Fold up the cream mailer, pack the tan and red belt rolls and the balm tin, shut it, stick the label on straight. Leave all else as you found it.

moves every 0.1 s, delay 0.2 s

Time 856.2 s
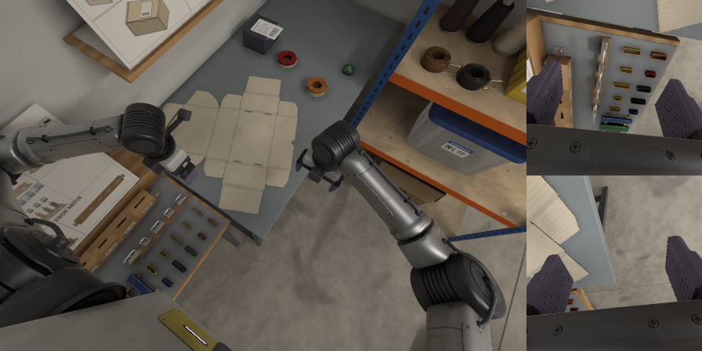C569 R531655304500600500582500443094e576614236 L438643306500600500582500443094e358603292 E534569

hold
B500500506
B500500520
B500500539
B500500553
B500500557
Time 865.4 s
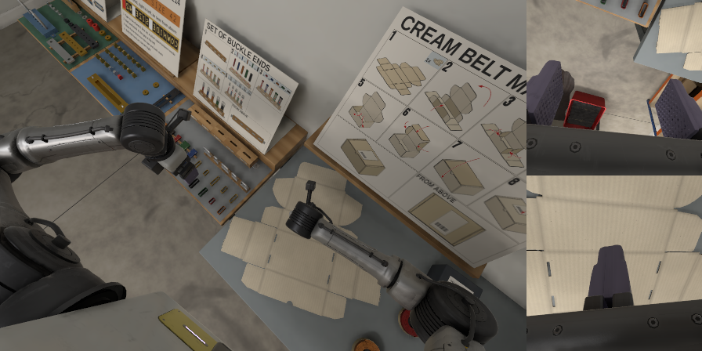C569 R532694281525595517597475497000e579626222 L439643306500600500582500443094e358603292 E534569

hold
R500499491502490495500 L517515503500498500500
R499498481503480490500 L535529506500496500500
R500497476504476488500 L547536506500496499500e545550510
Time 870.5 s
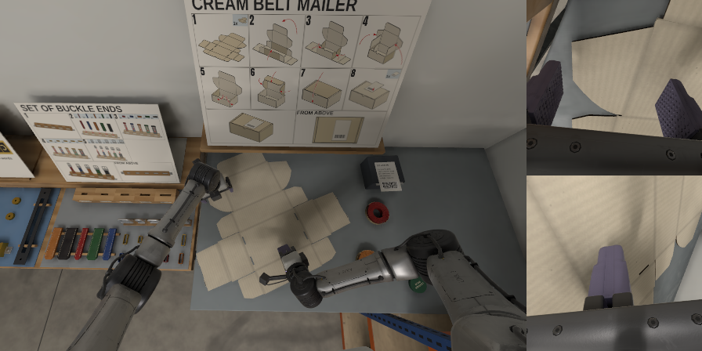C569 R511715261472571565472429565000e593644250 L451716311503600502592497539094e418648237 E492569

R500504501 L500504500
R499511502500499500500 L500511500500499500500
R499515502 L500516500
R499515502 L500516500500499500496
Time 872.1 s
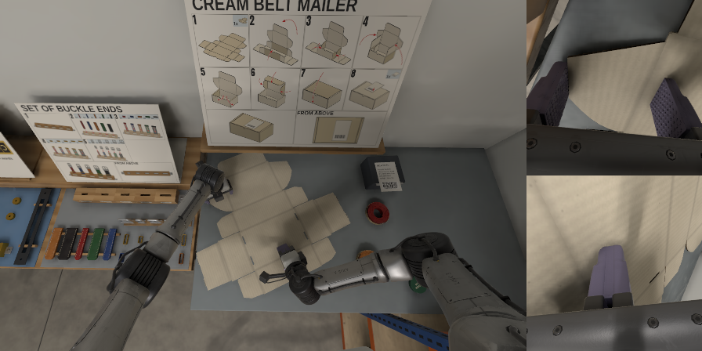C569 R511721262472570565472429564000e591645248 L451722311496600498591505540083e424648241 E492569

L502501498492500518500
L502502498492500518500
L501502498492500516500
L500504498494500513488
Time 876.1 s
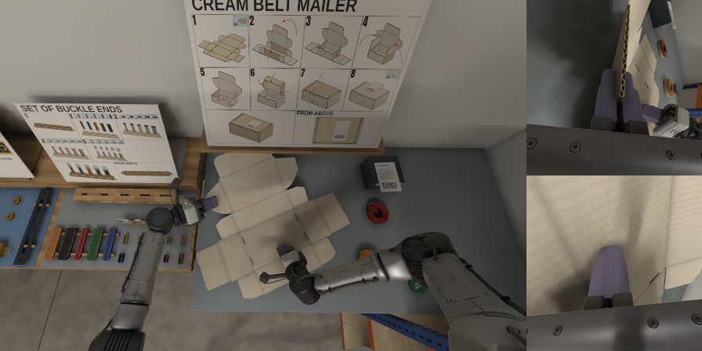C569 R510721262471570565472429564000e591645248 L455694296583531546554436445002e413658196 E492569

L516481465527510505500
L518485460527510506500
L519490457527510507500
L521496454526510508500
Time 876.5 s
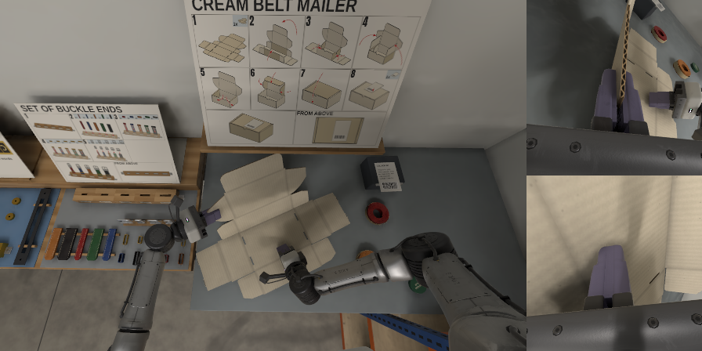C569 R510722262471570565472429564000e591645248 L461686283586520546550470419002e415658182 E492569

L522503452525511509500
L522511453524511510500
L521517456522510510500
L517521464518509509500
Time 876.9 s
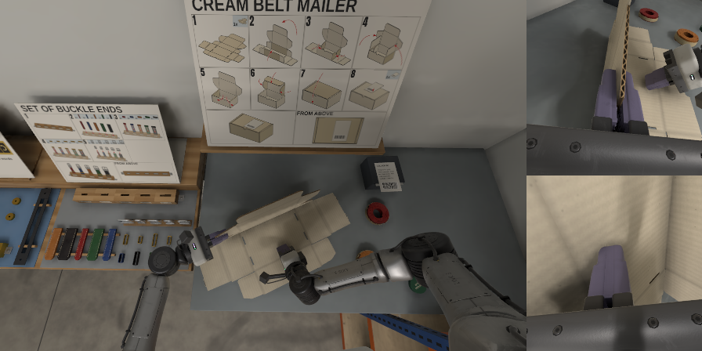C569 R510722262471570565472429564000e591645248 L467684267589517542542506409002e418656170 E492569

L513521474514507507500
L508514486507504504500
hold
hold
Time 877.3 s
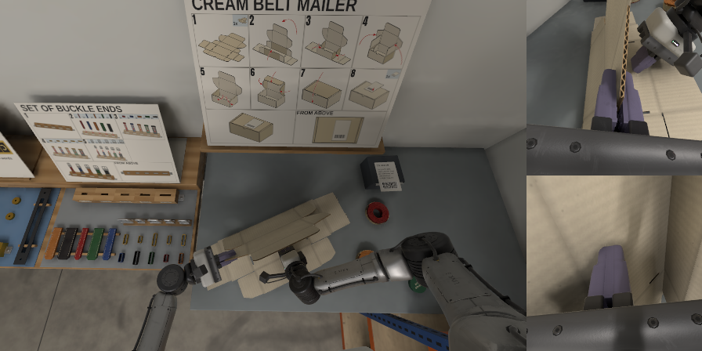C569 R510721262471570565472429564000e591645248 L473691254591518538530535411002e422654160 E492569

L501504500499501499500
hold
hold
L494494517488499494500
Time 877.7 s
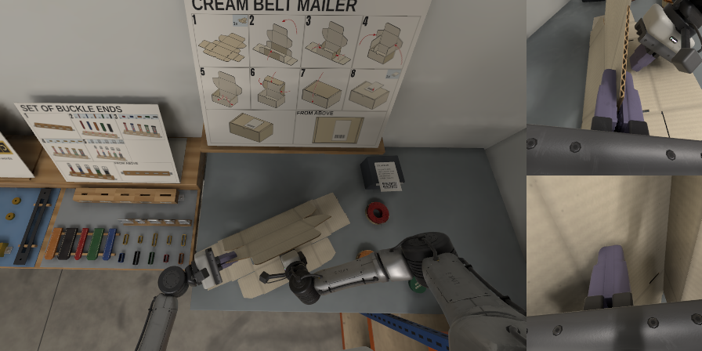C569 R510721262471570565472429564000e591645248 L473691253591518538530535411002e422654160 E492569

L486484533477497488500
L481483545473497487500
L481490546474497487500
L480498546473496488500
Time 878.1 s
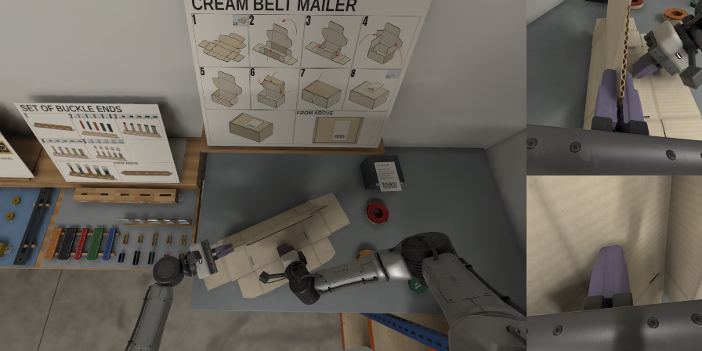C569 R510721262471570565472429564000e591645248 L469685264592517535535508406002e417656169 E492569

L480505546473495488528
L482512542473494489500
L482516535474493491500
L473513521477492494500
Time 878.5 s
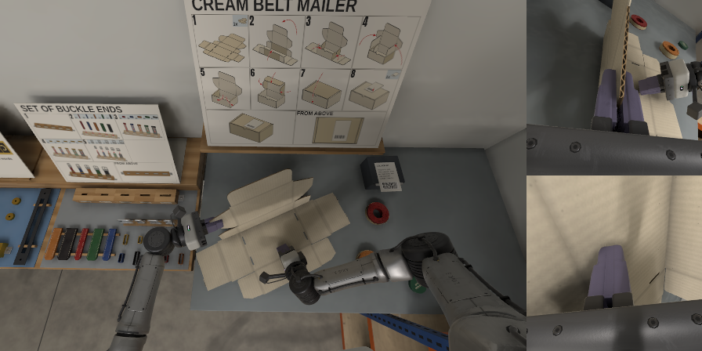C569 R510721262471570565472429564000e591645248 L461685281593515534537471412002e413658184 E492569

L462509505479491497495
L465505486478490501500
R501504499498500499540 L480505470475490505500
R504492494494500497540 L496507459473490508500
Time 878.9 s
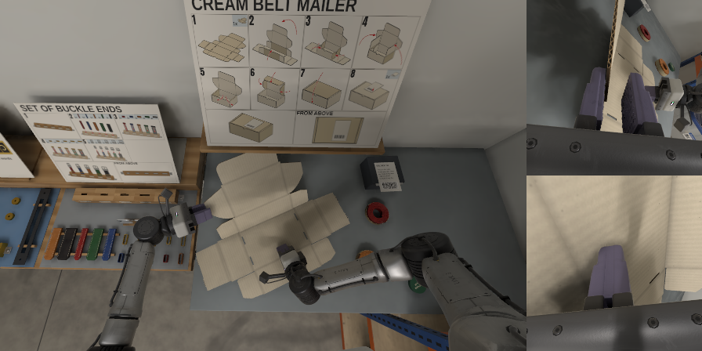C569 R510721262471570565472429564000e591645248 L449689288590521539543442431025e409657192 E492569

R509481489488500494540 L506508456473490509500
R513484485481500491540e512485515 L514509455474491510500
R516496484476500489540e506486517 L517510459476493513500
R515504483474500488540e502487517 L523512471485502518500
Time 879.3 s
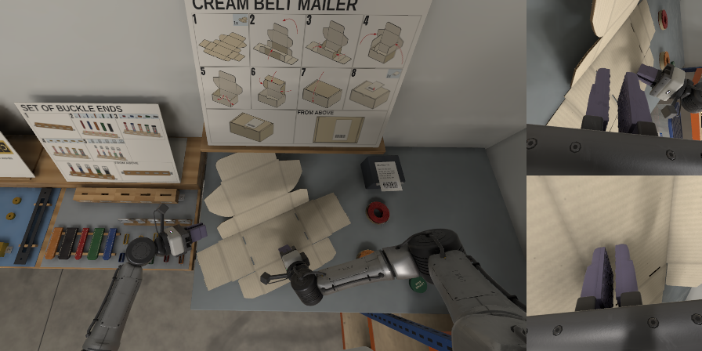C570 R514716258477582553467443575017e595641252 L449692269578550537561427469004e397649174 E492569

R515505482473500488540e500489517 L529515483494511521500
R517504482473500488540e498490517 L533515498502517521500
R516504483474500488540 L530515506507521520500
R509502489483500492539 L528514510510522520500
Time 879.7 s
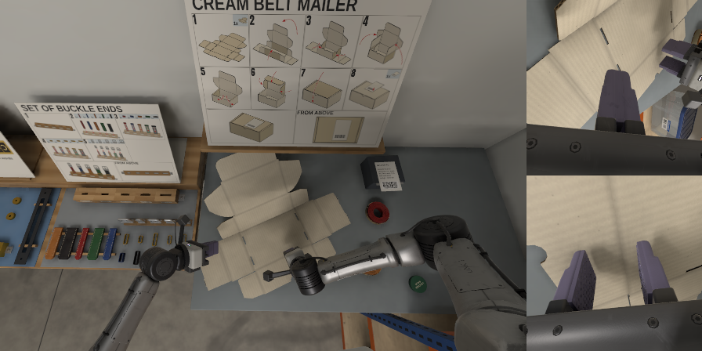C569 R520718250492598518461480590053e595637259 L460698260563574523577444469000e399651176 E492569

R502501496 L527514510510522519500
L529514510510522519500
L529515512509523519500
L530519516507523518500
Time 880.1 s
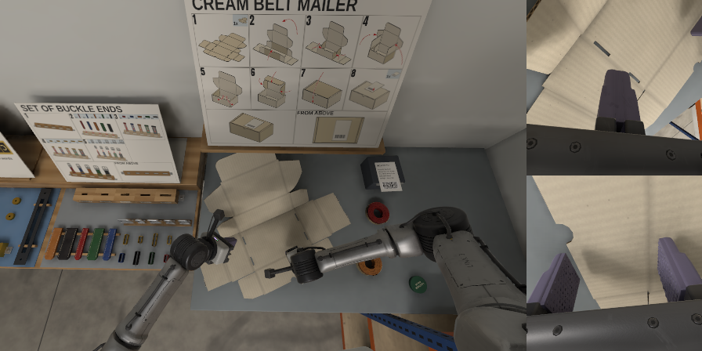C569 R522718247499600503460496592084e594636261 L471703264550585517575469441000e403654186 E492569

L530523519504524518500
L530526521502524518500
L528525522501523517500
L518516514501514511500
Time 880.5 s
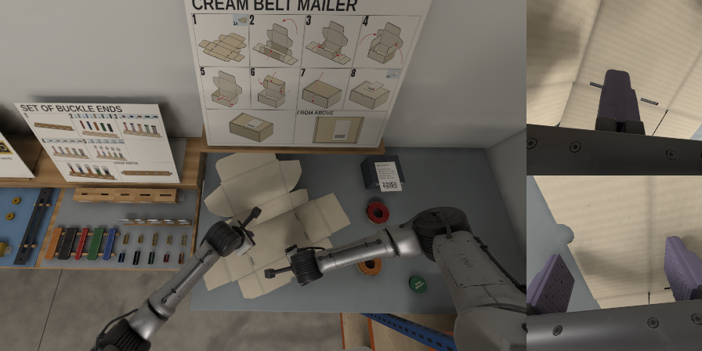C569 R522718247499600503460496592092e594636261 L483712271530595512554493416000e413658202 E492569

hold
L499501498500500501500
L499500500500500500500
R501500501
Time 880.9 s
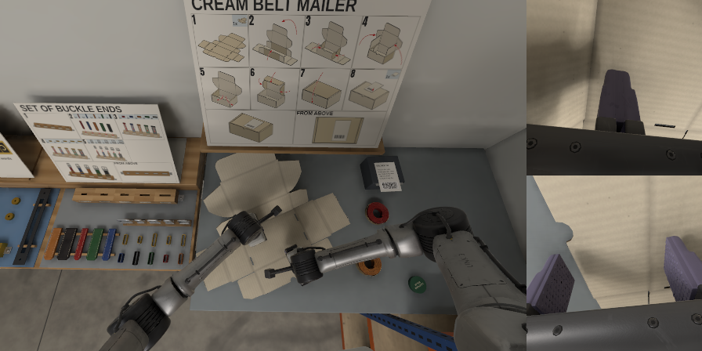C569 R522718247499600503460496592092e594636261 L490717275519598509540500408000e423658215 E492569

hold
hold
L499501499
hold
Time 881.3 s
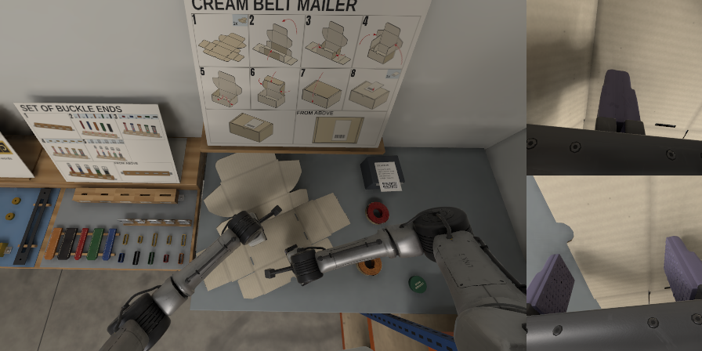C569 R522718247499600503460496592092e594636261 L490717276519598509540500408000e423658215 E492569

hold
hold
R500508499 L500508499
R500515498500501500500 L500515497
R500516497 L500515497
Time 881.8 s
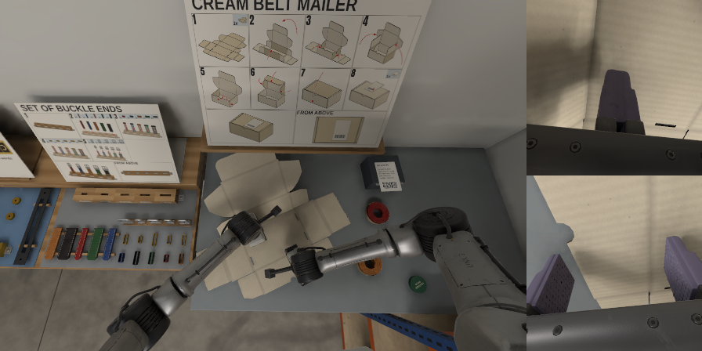C569 R522718247499600503460496592092e594636261 L489717275519598509540500408000e423658215 E492569

R499512499500500500490 L500511499
R499509502 L500507500
R498509503501500501485 L500507500
L500507500500501500500
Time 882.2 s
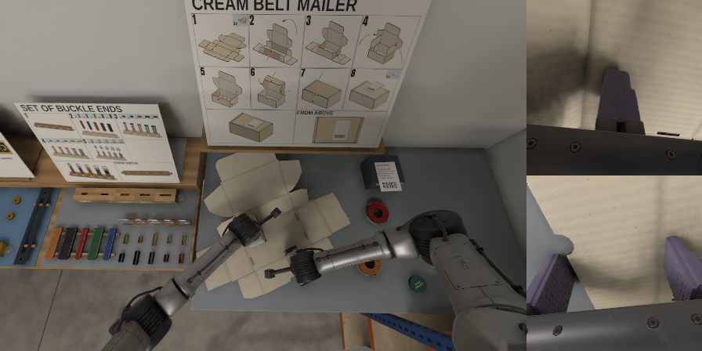C569 R522723246499600503461497592092e593637260 L489722275519598508540500408000e424658215 E492569

hold
hold
L500507500500500499500
hold
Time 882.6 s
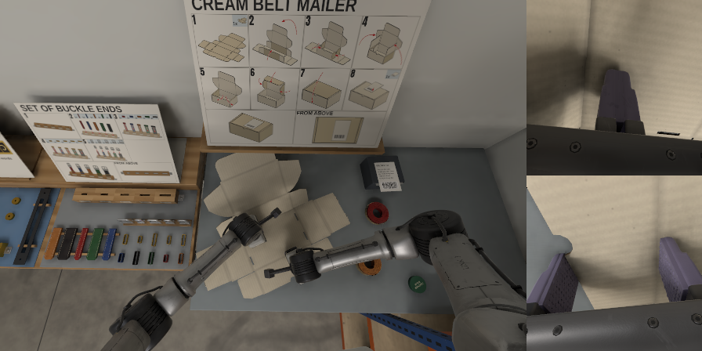C569 R522723247499600503461497592081e593637260 L489722275518598508539500408000e424658215 E492569

R499509502500500500500
R499508502498500499506
R499506503494500498490
R499504503490500496500
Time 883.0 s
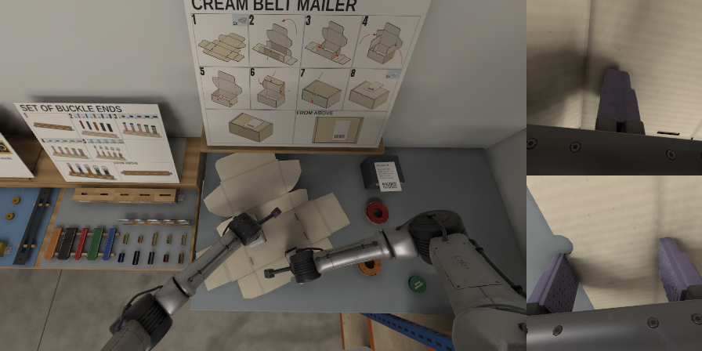C569 R522723247499600503461497592081e593637260 L489722275518598507540500408000e424658215 E492569

R498502503487500494500
R498501504484500493500
R498500505482500492500
R498500506482500491500
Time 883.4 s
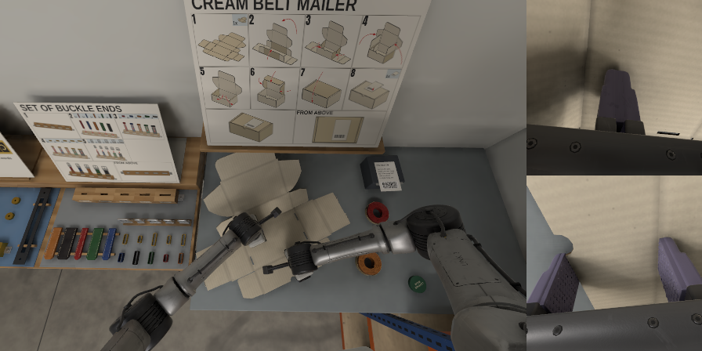C570 R522721247505599487461514591080e590636264 L489722275518598508539500408000e424658215 E492569

R497500507482500491504
R497500508482500491500
R497500509483500492500
R497503508490500495500
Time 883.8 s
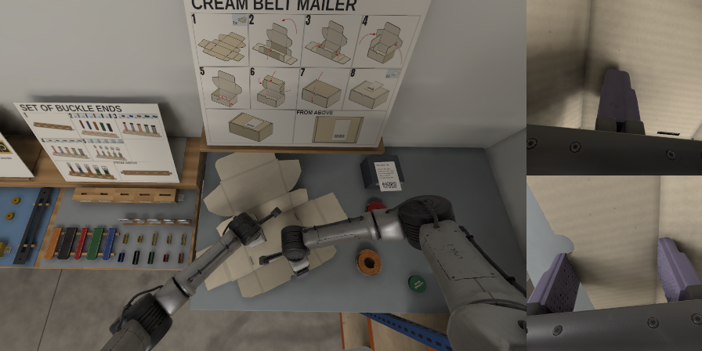C570 R522718248514593466463537585079e586634268 L489722275518598508540500408000e424658215 E492569

hold
R498507506500500499500
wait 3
R501506500511500504510
R504505494522500509500
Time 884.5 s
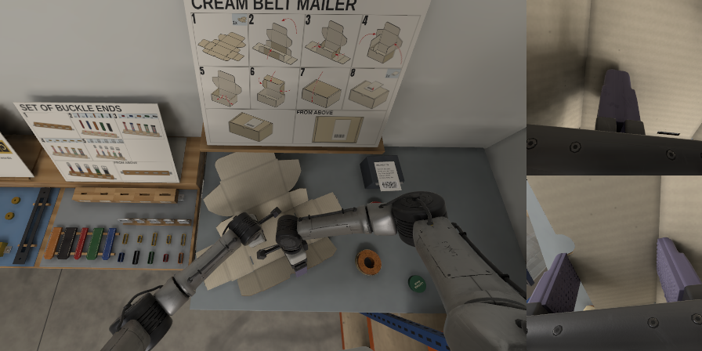C570 R521717248519587455465549580078e582634270 L489722275518598508540500408000e424658216 E492569

R505506492526500511504e523500488
R503503492526500512500e520502484
R501503495527500512500e519505479
R501502496527500512500e518509475
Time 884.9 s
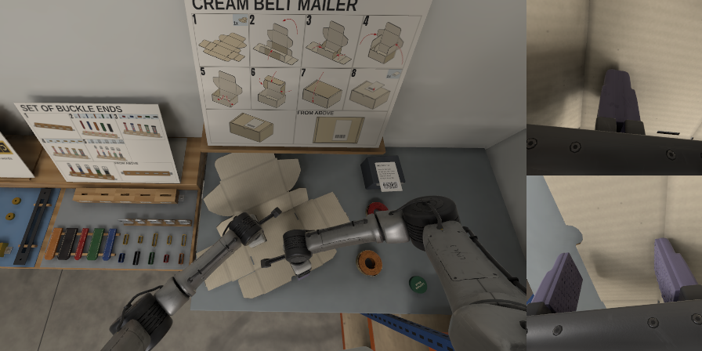C569 R523718246509597478462524589074e589634266 L489721275518598508540500408000e424658215 E492569

R501500497527500512500e518510473
R502497498528500512500
R501494499528500513500
R500491500527500512500
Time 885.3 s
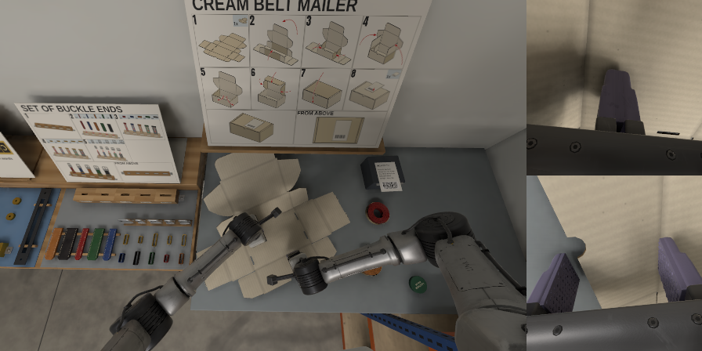C569 R523719245493598517461481590080e597637257 L489722275519598508540500408000e424658215 E492569

R499487504525500511500e507506481
R497483510522500510500e504503489
R496476514515500507500e504498499
R493470517508501503500
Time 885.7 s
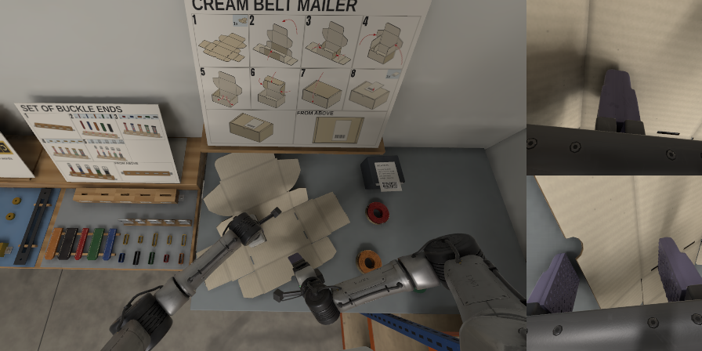C569 R522714246476579556469439573080e602641245 L489722275519598508540500408000e424658215 E492569

R490470524503501501500
R487475529
R485483534
R484491536e490493521
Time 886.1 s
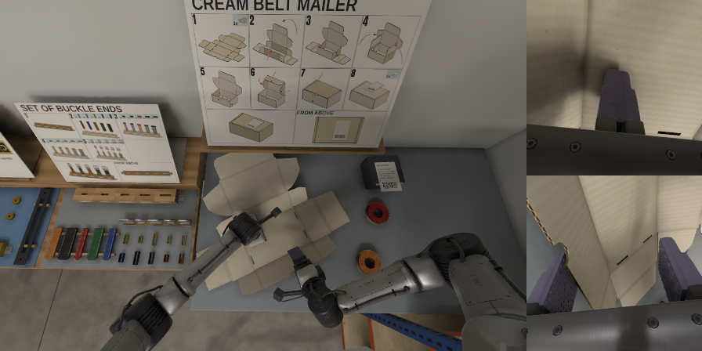C569 R519703253473572563472431567081e603638249 L489722275519598508540500408000e424658215 E492569

R484501537e486495520
R485508536e485498516
R488514529502500500500e486502510
R491516521
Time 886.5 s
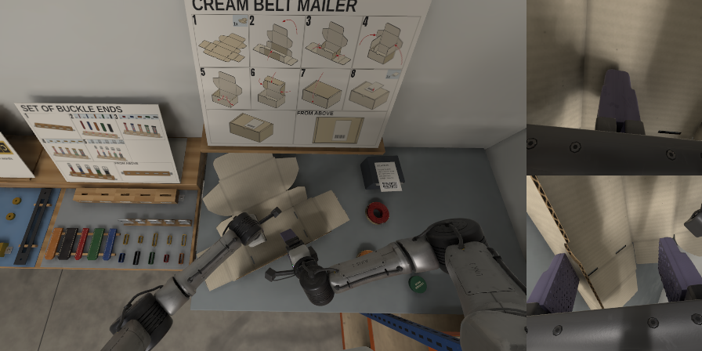C569 R514700265473572563472431567081e600636255 L489722275519598508540500408000e424658215 E492569

R496511511
R499505504
hold
hold
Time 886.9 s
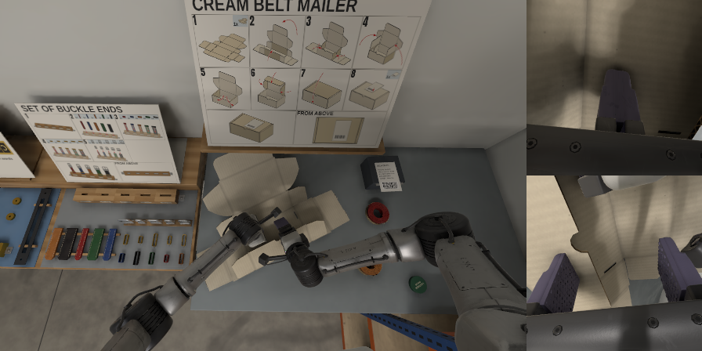C569 R510705274472572564472430566080e595637258 L489722275519598508540500408000e424658215 E492569

hold
hold
hold
R507494489500499500470
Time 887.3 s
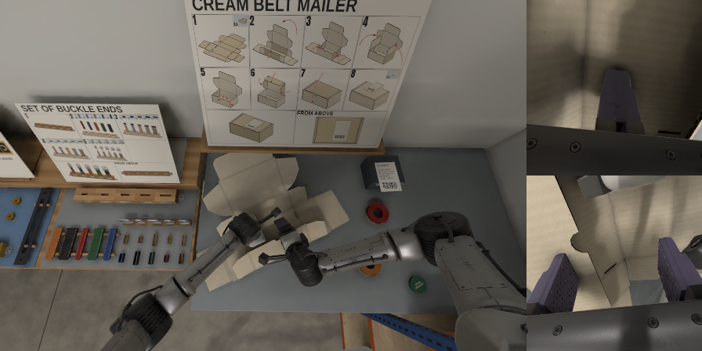C569 R510705274472572564472430566080e595637259 L489722275519598508539500408000e424658215 E492569

R514487476498498499500
R519489466494498497500
R517495464490499495460e512496495
R508504466486500493463
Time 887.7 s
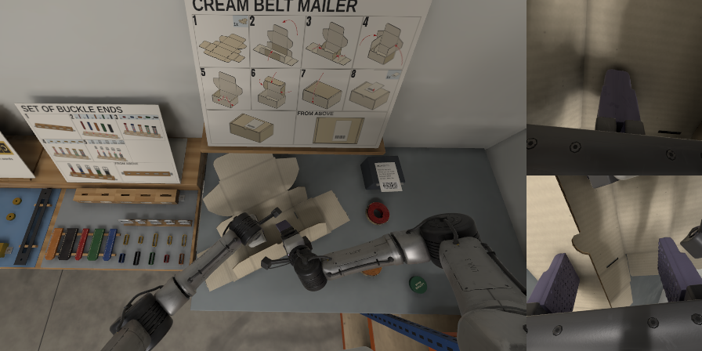C569 R513703270472573562471431567076e599636257 L489722275519598508539500408000e424658215 E492569

R499510470483500491500
R493513471481500491500
R493514474481500491476
R495516485487500494500
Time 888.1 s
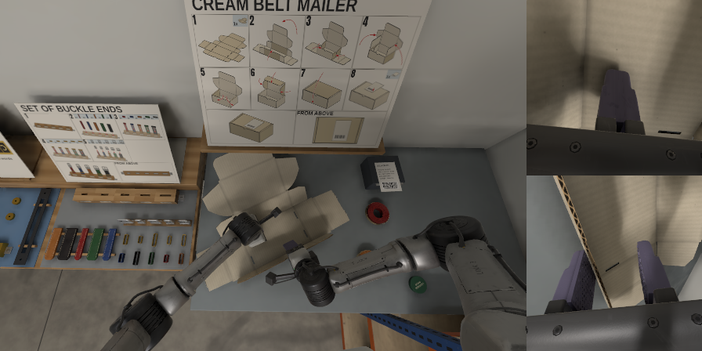C569 R516703256478585548464448578040e600636256 L489722275519598508539500408000e424658215 E492569

R497517498495500498478
R499512502 L500503498500499500500
L500498499
L500494500500498499500
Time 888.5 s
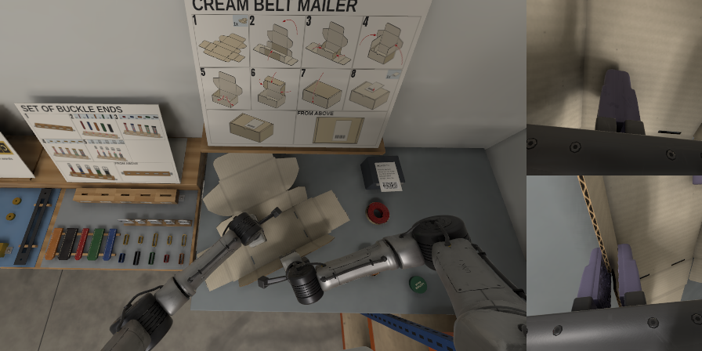C569 R514710250486594531461466585004e594639257 L489722275519598508540500408000e424658215 E492569

R500501500 L500491502500498499500
R500501497 L500494498
R500500492e498501499 L500498493
R501500483 L501501485
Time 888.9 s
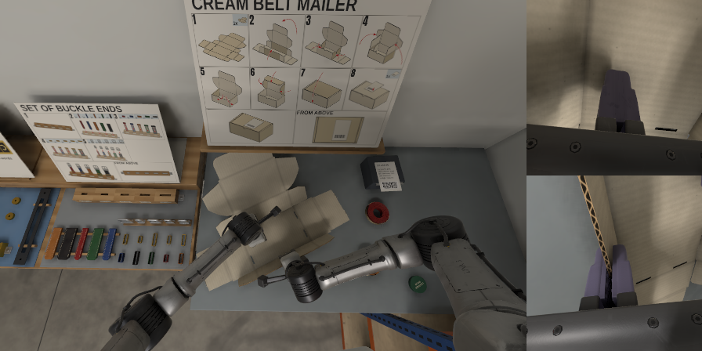C569 R514710250486594531461466585003e594639257 L489720275519598508542500409000e424658215 E492569

R501500478499501500500 L501501479500501500500
R501500473 L502500475500502500500
R500500471500502500500 L502500473
R500501471 L502500474500501500500
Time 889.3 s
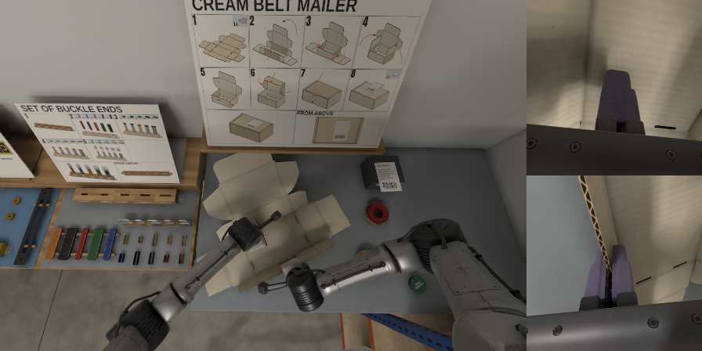C569 R514711245486594531462466586003e594640254 L490719270519598508541500409000e422659211 E492569

R501501475 L502501476500501500500
R501500483e497505493 L502500483500501500500
R500500490500501500523e497503497 L501501489500501500500
R500501495 L500505495
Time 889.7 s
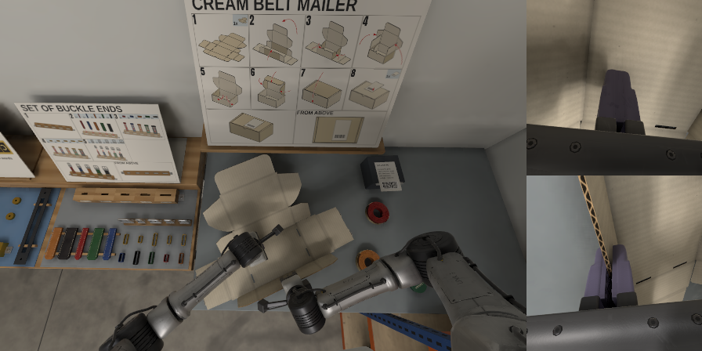C569 R514710232486594532463465586003e593645247 L490719258519598508539500408000e420659203 E492569

L500509498
R500501499 L501509499
R500499500 L501506500
R501492497 L500505500
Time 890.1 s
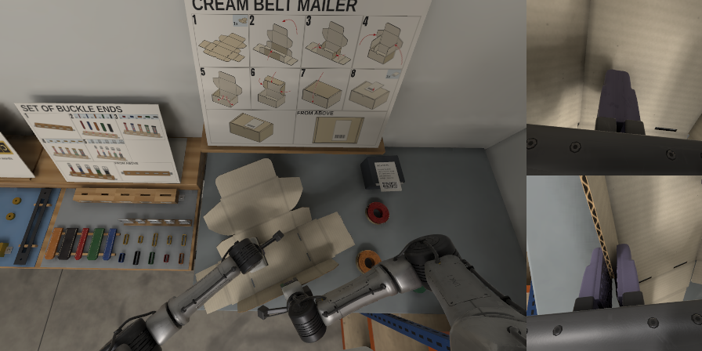C569 R514711230487594532464465587014e592645247 L490721256519598508539500408000e420659202 E492569

R503483495 L500507500
R504478493
R506479492499502500474
R518489491496512502500
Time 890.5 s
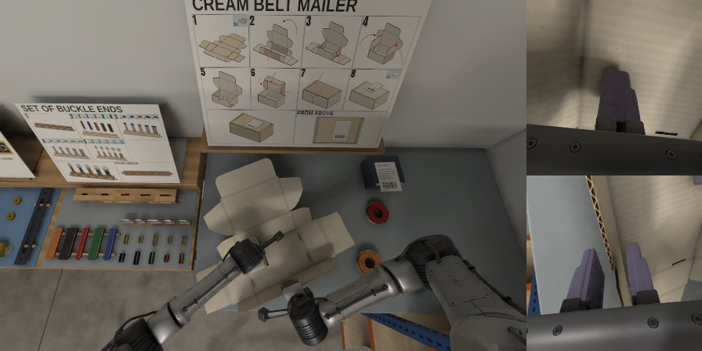C569 R514707229487594532464466587026e593645247 L491722256519598508539500408000e420659202 E492569

R531499490493523505500
R539504489492529506500e538486478
R539504490492530506500
R535505494492530505500
